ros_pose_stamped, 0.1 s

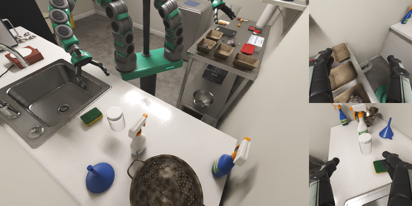R 421 -457 194, 79 30 -53, 29 -95 -10, 104, tips 0 -61 147, 12 60 148, -12 60 148. L 233 475 293, 84 9 -53, 5 -99 -10, 126, tips 0 75 145, 12 -74 147, -12 -74 147. Camera 996 -427 659, -56 29 -78, 41 91 5
right_pose: {position: {x: 0.4208, y: -0.4569, z: 0.1937}, orientation: {x: -0.869, y: -0.105, z: -0.469, w: 0.117}}
right_gripper: {position: 0.1041}
right_thumb: {thumb_x: 0.0000, thumb_y: -0.0612, thumb_z: 0.1473}
right_index: {index_x: 0.0115, index_y: 0.0600, index_z: 0.1477}
right_middle: {middle_x: -0.0115, middle_y: 0.0600, middle_z: 0.1477}
left_pose: {position: {x: 0.2334, y: 0.4745, z: 0.2934}, orientation: {x: -0.874, y: 0.001, z: -0.483, w: 0.054}}
left_gripper: {position: 0.1261}
left_thumb: {thumb_x: 0.0000, thumb_y: 0.0752, thumb_z: 0.1454}
left_index: {index_x: 0.0115, index_y: -0.0741, index_z: 0.1465}
left_middle: {middle_x: -0.0115, middle_y: -0.0741, middle_z: 0.1465}

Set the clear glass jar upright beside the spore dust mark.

right_pose: {position: {x: 0.4633, y: -0.4574, z: 0.1575}, orientation: {x: -0.872, y: -0.126, z: -0.463, w: 0.096}}
right_gripper: {position: 0.1142}
right_thumb: {thumb_x: 0.0000, thumb_y: -0.0666, thumb_z: 0.1457}
right_index: {index_x: 0.0115, index_y: 0.0646, index_z: 0.1464}
right_middle: {middle_x: -0.0115, middle_y: 0.0646, middle_z: 0.1464}
